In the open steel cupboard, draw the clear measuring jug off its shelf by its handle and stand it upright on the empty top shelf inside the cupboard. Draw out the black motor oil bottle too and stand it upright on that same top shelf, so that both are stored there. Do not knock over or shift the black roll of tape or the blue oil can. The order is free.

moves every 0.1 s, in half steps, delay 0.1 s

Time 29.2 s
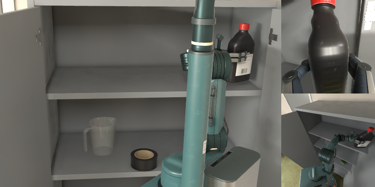C518 R598570608586497550550501414051t500465622i510530623m490530623e558561524

R491522548499486501500
R494520528
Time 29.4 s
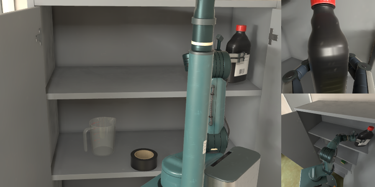C518 R598573614583499556556500417051t500465622i510530623m490530623e558562527

R496518510500498500500
R497510497
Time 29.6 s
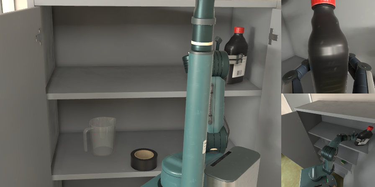C518 R598575617582499558558500418051t500465622i510530623m490530623e558562529

hold
hold
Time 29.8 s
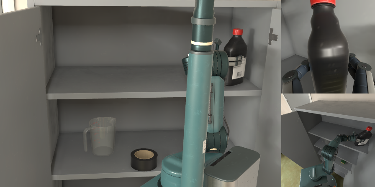C518 R597576617582499558558500418051t500465622i510530623m490530623e558562529

hold
hold
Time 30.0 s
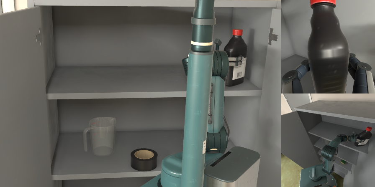C518 R597576617582499558558500418051t500465622i510530623m490530623e558562529

hold
R499498499t500514498i500489498m500489499
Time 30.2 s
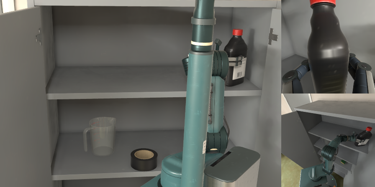C518 R598576617582499558558500418051t500465622i510530623m490530623e558562529

Rt500501500i500500501m500499500
R496496499t500499500i500501500m500501500
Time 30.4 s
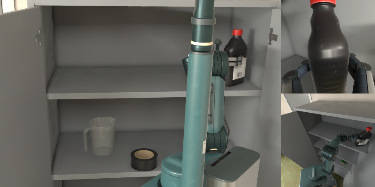C518 R598576617582499558558500418051t500465622i510530623m490530623e558562529

R494496497t500498500i500502500m500502500
Rt500497500i500503500m500503500
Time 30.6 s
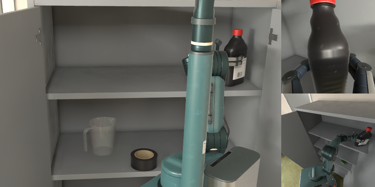C518 R598576617582499558558500418054t500463622i510532624m490532623e558562529

R492500494t500493500i500510500m500509500
R480500486t500484500i500517500m500518500
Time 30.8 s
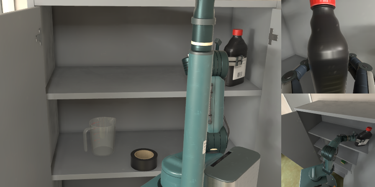C518 R597576617582499558558500418057t500462622i510533623m490533623e558562529

R466500477t500486500i500516500m500517500
R452498468t500492500
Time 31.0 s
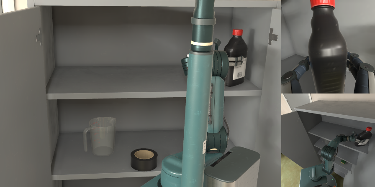C518 R596576616582499558558500418070t500456622i510540624m490540623e557562528

R445498464
R451500467499500501500
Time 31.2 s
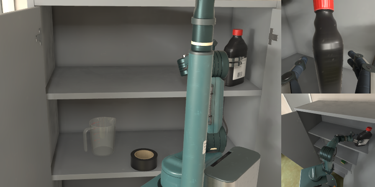C518 R591576612582499558558500418087t500448622i510549624m490550623e557561525

R464500474
R475498483
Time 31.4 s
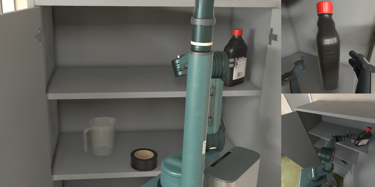C518 R586576609581499558558500419088t500448622i510550624m490551623e556561523

R485500490
R493500496
